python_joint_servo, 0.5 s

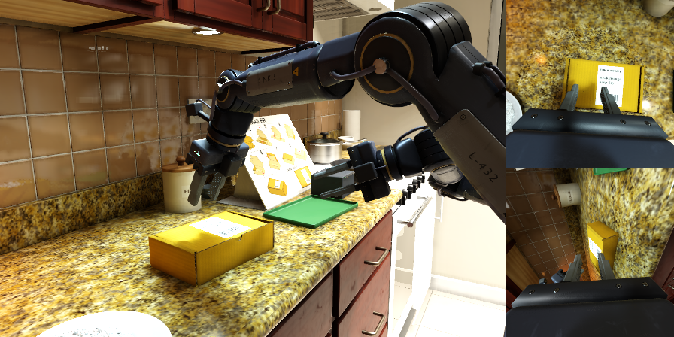R joints 43 76 101 131 -139 88 164, 510 -108 154, 92 16 -36, -38 4 -93, 30. L joints -23 48 -6 55 -22 57 15, 689 63 150, 47 -6 -88, -13 -99 0, 42. Torso joints 498. Base. Camera 206 634 341, 53 -83 -19, -84 -54 -2
right.servo_j([0.743, 1.333, 1.770, 2.289, -2.425, 1.535, 2.866])
right.gripper.move(0.030)
left.servo_j([-0.399, 0.837, -0.111, 0.956, -0.377, 0.988, 0.270])
left.gripper.move(0.042)
torso.move(0.498)
base.move(0.000, 0.000, 0.000)

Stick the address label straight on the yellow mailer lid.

left.servo_j([-0.324, 0.560, -0.102, 1.224, -0.356, 1.005, 0.160])
left.gripper.move(0.060)
